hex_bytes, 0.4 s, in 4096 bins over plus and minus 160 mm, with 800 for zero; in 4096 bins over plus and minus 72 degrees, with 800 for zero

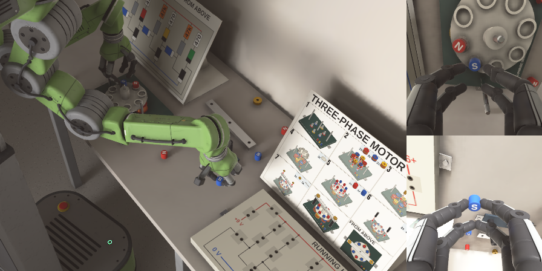R 59 1147 858, 16 96 25, -82 -1 57, 14, tips 19 -14 146, 18 16 146, -18 6 142, -18 -5 142. L -261 1142 1247, 0 100 0, -75 0 -66, 24, tips 18 20 147, 18 -20 146, -18 -20 146, -18 20 146. Base. Camera 2005, 0 75 66, 100 0 0

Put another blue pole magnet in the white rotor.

260A088357FD8097E0FFF80080080080080080080080080080080080072F7FF4DB806803864CE9800800800800800800800800800800800800800800800
